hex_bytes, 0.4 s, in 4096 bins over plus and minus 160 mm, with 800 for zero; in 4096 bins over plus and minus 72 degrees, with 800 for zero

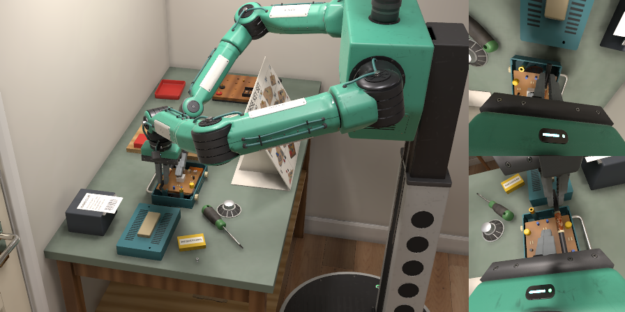R -174 1175 1679, -17 69 -71, -98 -1 22, 0. L -216 1156 1617, -1 100 0, -98 -1 22, 9. Base. Camera 1245, 0 55 83, 100 0 0

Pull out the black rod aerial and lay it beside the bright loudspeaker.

8057FC802800800800FF3A8D577783800800800FFF800800800
